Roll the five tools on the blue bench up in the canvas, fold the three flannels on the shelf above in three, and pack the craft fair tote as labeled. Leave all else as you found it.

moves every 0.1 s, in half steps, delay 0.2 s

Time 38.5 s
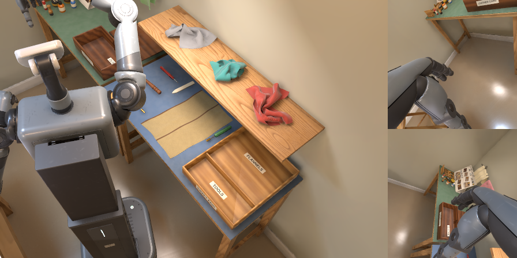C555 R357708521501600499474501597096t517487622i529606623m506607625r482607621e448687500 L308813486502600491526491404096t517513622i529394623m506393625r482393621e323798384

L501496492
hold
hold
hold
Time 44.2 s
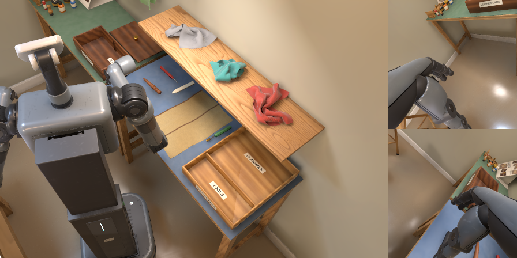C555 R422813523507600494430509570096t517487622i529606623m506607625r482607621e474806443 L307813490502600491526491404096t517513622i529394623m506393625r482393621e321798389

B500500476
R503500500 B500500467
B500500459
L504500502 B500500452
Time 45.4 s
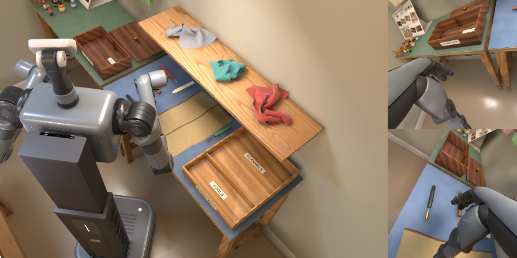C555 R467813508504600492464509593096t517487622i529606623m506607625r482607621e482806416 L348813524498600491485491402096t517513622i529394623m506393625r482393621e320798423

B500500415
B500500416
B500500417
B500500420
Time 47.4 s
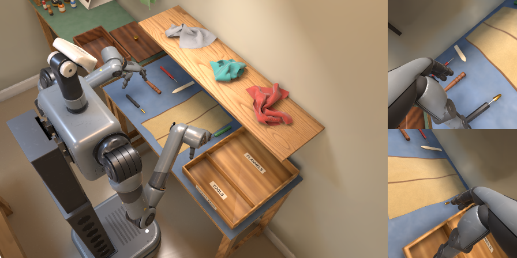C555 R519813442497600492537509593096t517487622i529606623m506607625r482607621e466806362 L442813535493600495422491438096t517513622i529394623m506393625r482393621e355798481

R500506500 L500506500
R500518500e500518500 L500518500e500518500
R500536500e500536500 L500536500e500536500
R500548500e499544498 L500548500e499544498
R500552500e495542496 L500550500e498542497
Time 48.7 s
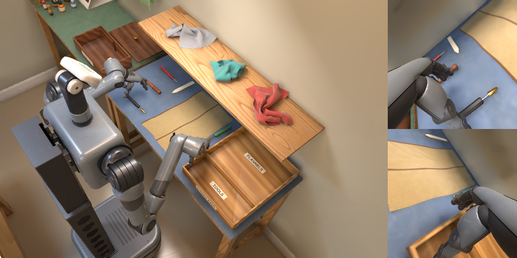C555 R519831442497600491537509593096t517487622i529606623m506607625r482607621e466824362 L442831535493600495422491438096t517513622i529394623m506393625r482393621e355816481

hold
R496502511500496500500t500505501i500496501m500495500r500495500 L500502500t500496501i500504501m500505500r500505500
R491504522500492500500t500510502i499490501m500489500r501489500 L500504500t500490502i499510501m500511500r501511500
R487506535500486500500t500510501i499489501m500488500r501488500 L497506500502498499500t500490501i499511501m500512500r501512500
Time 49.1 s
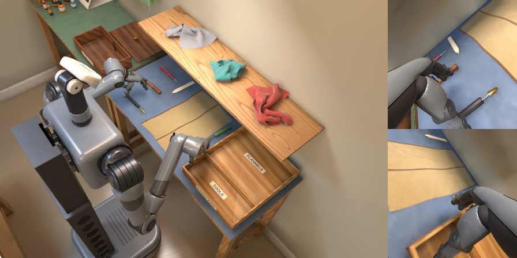C555 R519830442497600492537509593096t517487622i529606623m506607625r482607621e466823362 L441830534493600495422491438096t517513622i529394623m506393625r482393621e355815481

R484506545498482501500t500512500i499488500m500488500r501488500 L497508500t500488501i499512500m500512500r501512500
R482506549498480501500t500512500i499488500m500488500r501488500 L497508500t500489500i499512500m500512500r501512500
R481508552500480500500t500512500i499488500m500488500r501488500 L497508500502498499500t500489500i499512500m500512500r501512500
R480508553500480500500t500514500i499488500m500488500r501488500 L497508500t500489500i499512500m500512500r501512500
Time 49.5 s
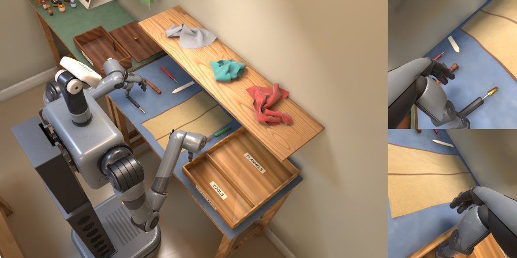C555 R516831449498600491528510596078t517499624i528593625m506594625r483594621e470823366 L441831534493600495423492437078t517501624i528407625m506406625r483406621e354815480

R480506550500480500500t500513500i499488500m500488500r501488500 L499506498500498497500t500489500i499512500m500512500r501512500
R483506548500480500500t500511500i499489500m500488500r501489500 L499508498t500490500i500505500m500505500r500505500
R489510546501480502500t500508500i500495500m500495500r500495500 L496508498t500492500i500505500m500505500r500505500
R503512540501480502500t500502500i500497500m500496500r500496500 L496508498502498499500t500499500i500504500m500502500r500503500
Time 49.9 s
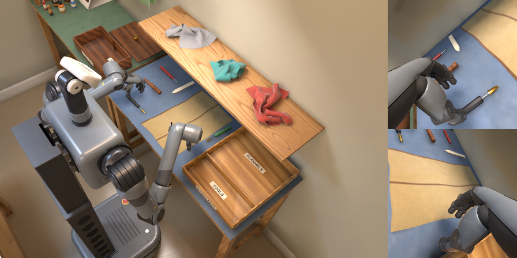C555 R512833460499599490513510599047t517515624i526578625m506579625r485579621e475823372 L441833534495600496423493436050t517488624i526422625m506421625r485421621e353815478

R514516535500478500500t500502500 L497508500t501488498i499511498m500507499
R527518529500474500500t500504499i500495499m500497499 L499508498502498499500t500498500i500501500m500502500
R535520526500474500500t500501500i500499500m500499500 L497508500t500489498i500504499m500503499
R539520525500474500500 L497508500502498499500t499503501i500495501m500499501
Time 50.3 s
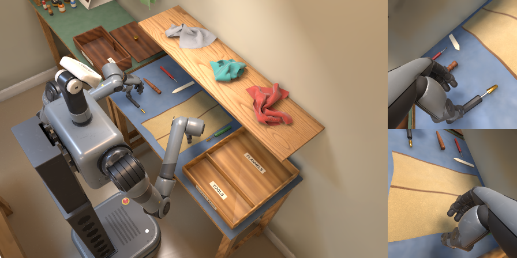C555 R512836469500599489497511599034t517521624i526572625m506572625r485572621e480822378 L440835534496600497424494435036t517480624i526429625m506426624r485426621e352815476

R538520527501474502500 L497508500m500499500
R539516525503474500500e533482530 L497508500500498497500
R541514524502476499500 L497508500t500503500
R542508526500480500500 L497508500502498499500
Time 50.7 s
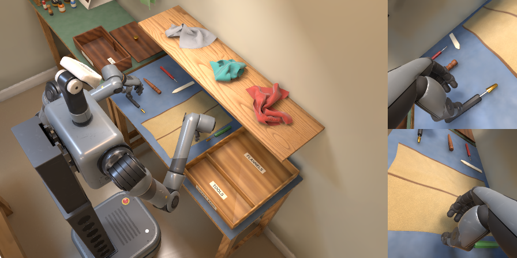C555 R521841476502599489475511596032t517522624i526571625m506571625r485571621e491817385 L440837534497600498425496434033t517478624i526428625m506427624r485427621e351815473

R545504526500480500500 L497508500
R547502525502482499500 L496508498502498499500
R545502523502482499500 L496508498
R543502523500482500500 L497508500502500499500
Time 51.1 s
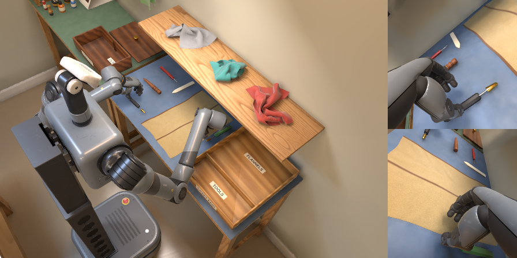C555 R530842481504599490460511591032t517522624i526571625m506571625r485571621e499811392 L439839534498600498425497433036t517480624i526427625m506427624r485427621e350815471

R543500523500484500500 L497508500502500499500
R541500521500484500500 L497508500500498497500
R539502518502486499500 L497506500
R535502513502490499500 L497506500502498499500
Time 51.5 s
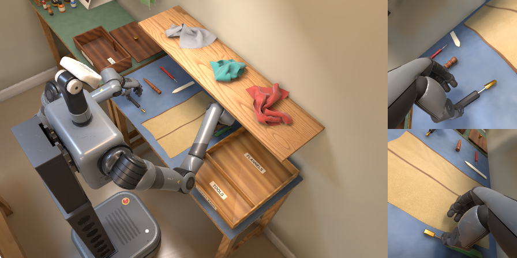C555 R539843486505599491450510586032t517522624i526571625m506571625r485571621e504805398 L438840534498600499426498433036t517480624i526427625m506427624r485427621e350815470

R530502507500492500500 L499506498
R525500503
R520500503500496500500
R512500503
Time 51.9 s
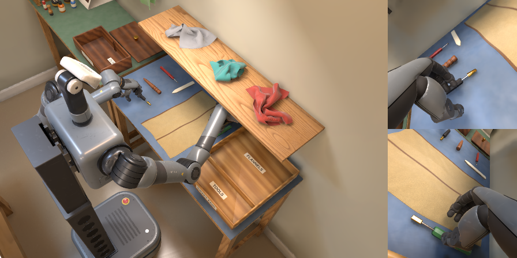C555 R547843489505599491443510581032t517522624i526571625m506571625r485571621e509798405 L438842534500600500427500432036t517480624i526427625m506427624r485427621e349815468

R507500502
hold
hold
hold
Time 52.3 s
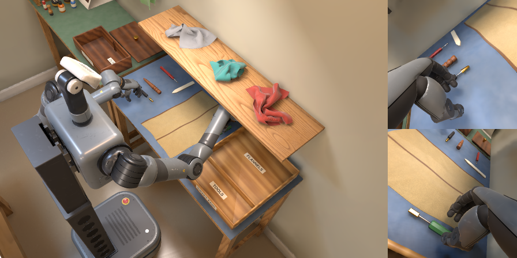C555 R550843489505599491441510580032t517522624i526571625m506571625r485571621e510795407 L438842534500600500427500432036t517480624i526427625m506427624r485427621e349815468

R502502499 L504502509
R502504499503500500500 L510504523
R503508498504500502500 L519506538
R504510499505500504500 L526508551500498500500
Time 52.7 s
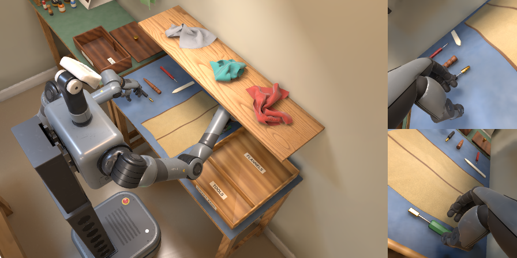C555 R550844489506600492441510580032t517522624i526571625m506571625r485571621e510795407 L439842536500600500427500432036t517480624i526427625m506427624r485427621e350815470

R504512499505498504500 L527508555
R503510498505498504500 L525508553
R503510498 L521512544
R503512498502500503500 L518518537
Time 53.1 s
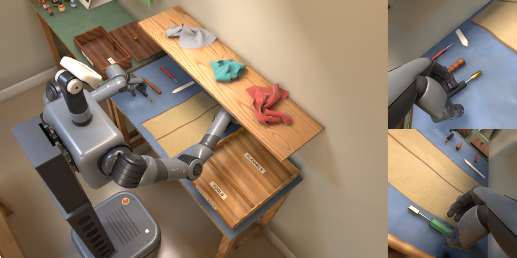C555 R551846489503600496440506580032t517522624i526571625m506571625r485571621e510796407 L444844546500600499427499431036t517480624i526427625m506427624r485427621e355817477

R500512500 L513520523
R500510500 L507520512
R500512500 L502518503
R499512498 L500516500
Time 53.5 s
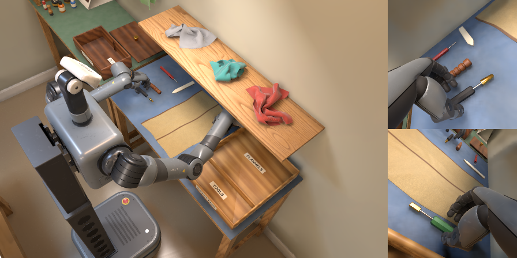C555 R551849489502600497440503580032t517522624i526571625m506571625r485571621e510795407 L447848553500600499427500431036t517480624i526427625m506427624r485427621e361817483

R499510498 L499514498
R502510499 L500512500
hold
R500502500 L500502500
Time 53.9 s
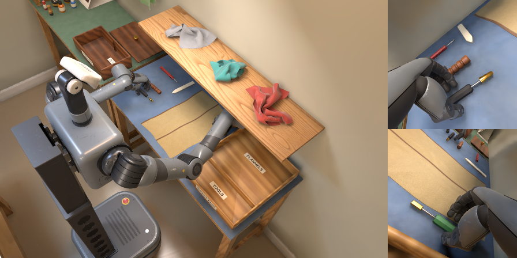C555 R551851489502600497440503580032t517522624i526571625m506571625r485571621e510795408 L447851553500600500427500431036t517480624i526427625m506427624r485427621e361818482

hold
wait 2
Rt500505500i499495500m500495500r500495500 Lt500494500i499506500m500504500r500505500
hold
Rt500505500i499494500m500495500r500495500 Li499506500m500504500r500505500
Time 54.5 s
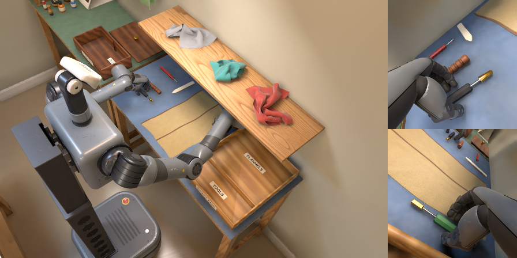C555 R551851489502600497440503580032t517522624i526571625m506571625r485571621e510796408 L447851553500600500427500431036t517480624i526427625m506427624r485427621e361818482

Rt500504500i499494500m500495500r500494500 Lt500496500i499506500m500504500r500505500
Rt500504500i499494500m500495500r500495500 Lt500496500i499506500m500504500r500505500
Rt500504500i499494500m500495500r501494500 Lt500496500i499506500m500504500r500505500
Rt500499500i500498500m500495500r501494500 Lt500496500i499506500m500504501r500505500
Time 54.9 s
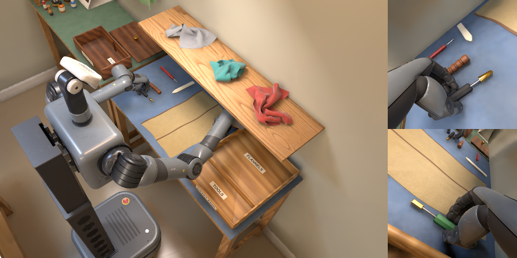C555 R551851489502600497440503580020t517528624i525564625m506565625r486565621e510796408 L447851553500600500427500431024t517474624i525434625m506432624r486433621e361818482

Rt500499500m500494500r501494500 Lt500496500i499507499m500504500r500505500
Rt500506498i500495498m500499499r500499499 Lt500500499i500501499m500505500r500505500
Rt501513497i499493498m500500499r500499499 Lm500506500r500506500
Rt501517495i499492497m500500498r500499500 Lm500505500r501506500
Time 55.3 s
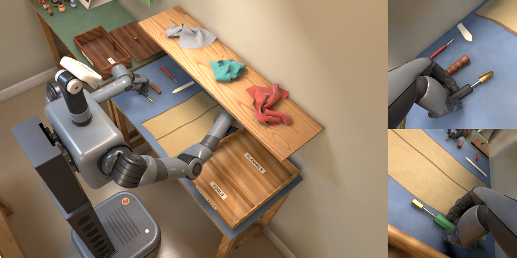C555 R551851489502600497440503580016t517527624i525561625m506559625r486558622e510796408 L447851553500600500427500431015t517470624i525440625m506437625r486439621e361818482

Rm500498499r500499500 Lm500505500r500500499
Rt501514496i499491497m500497499 Lt500496499i500502499m500500499r500501499
Rr500497499 Lt501490498i500504499m500501499r500502499
Lt501486497i499506498m500502498r500501500
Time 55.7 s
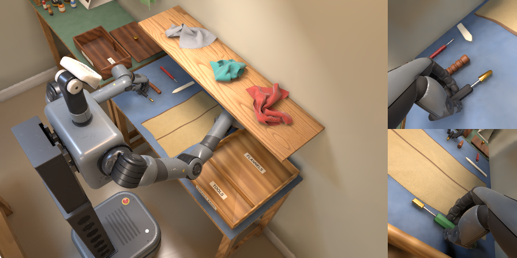C555 R551851489502600497440503580014t517530623i525560625m506561624r486559622e510796407 L447851553500600500427500431014t517472623i525440624m506442625r487444621e361818482

Lr500501500
Li499507498m500504498r500502499
hold
hold
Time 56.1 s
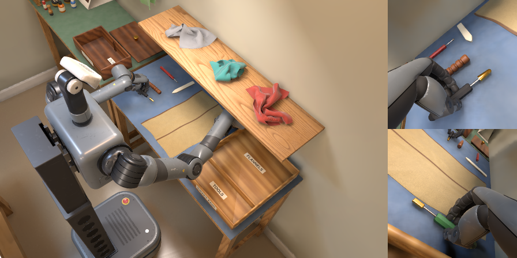C555 R551851489502600497440503580013t517530623i525560625m506560624r486559621e510796407 L447851553500600500427500431012t517469623i525440624m506441625r487444621e361818482

R500494500 L500494500r500501500
R500488500 L500488500
R500482500 L502480499
R498478501 L502474496
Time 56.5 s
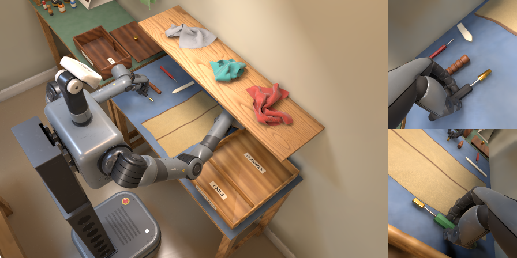C555 R551851489502600497440503580013t517530623i525560625m506560625r486558621e510796407 L447851553500600500427500431012t517469623i525441624m506441625r487444621e361818482

R497474500 L507474490
R493476498500502500500 L515476481500502500500
R488482494 L533484460500504500500
R483488490500504500500 L546490442500504500500
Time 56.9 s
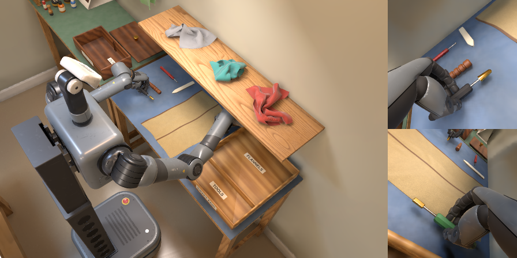C555 R551847489502600497440503580013t517530623i525560625m506560625r486558622e510796407 L448846552500600500427500431012t517469623i525441624m506441625r487444621e361818483

R480490487500504500500 L554494432500504500500
R479492486500506500500 L554496432500506500500
R478492487500508500500 L556496432500506500500
R479492486500508500500 L555498433500506500500
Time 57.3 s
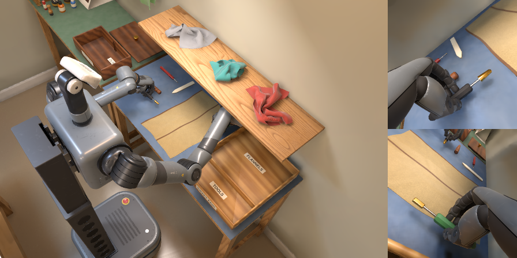C555 R548843487502600497442503582013t517530623i525560625m506560625r486558622e509799402 L457844541500600500426500433012t517469623i525441624m506441625r487444621e365819481

R484492485500512500500 L554498432500506500500
R485490484500518500500 L554498432500506500500t500488497r500502499
R488490484500520500500 L555496430499504498500
R491490484500520500500 L555496430499504498500
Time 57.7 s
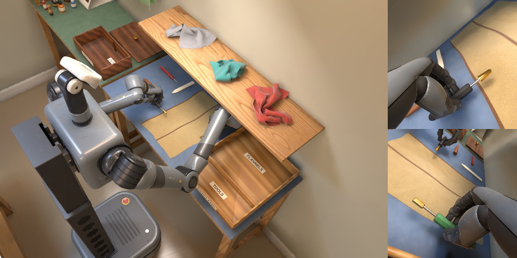C555 R543842484502600497448504585013t517530623i525560625m506560625r486558622e506804397 L469844527500600500423500437012t517469623i525441624m506441625r487444621e371822478

R491490484498520501500 L554498432500506500500
R491488484500518500500 L555498433500506500500
R491490484500518500500 L553498435499506498500e538504501
R491490484500520500500 L548502438500506500500e529498521
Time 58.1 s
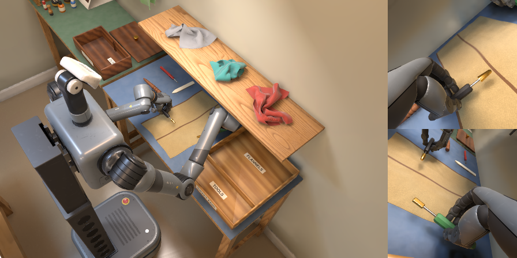C555 R541839481501600497462504592013t517530623i525560625m506560625r486558622e502809392 L480843512500600500420500439012t517469623i525441624m506441625r487444621e379824476

R492488486500520500500 L540508450500504500500e523498520
R492488486500520500500 L528514464
R491490484500520500500 L517518477499502498500
R490488483500520500500 L511520484
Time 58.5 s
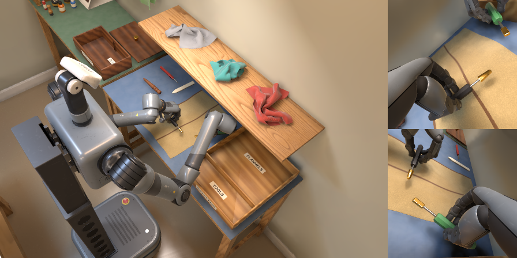C555 R539837477501600497475503597013t517530623i525560625m506560625r486558622e499812387 L491844499500600500418500442012t517469623i525441624m506441625r487444621e386824478

R489490486498518501500 L504520492
R492492489498514501500 L502518499
R496496495500510500500 L500516503
R499498498 L498512501
